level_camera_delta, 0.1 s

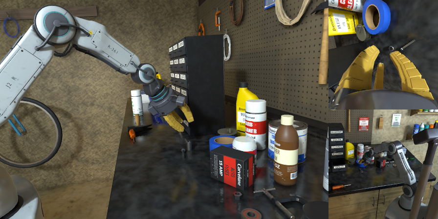R 58 212 760, 52 79 32, -45 57 -69, 33. Camera 324, -2 20 98, 100 8 0

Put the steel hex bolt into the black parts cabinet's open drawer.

R498520499499510514501
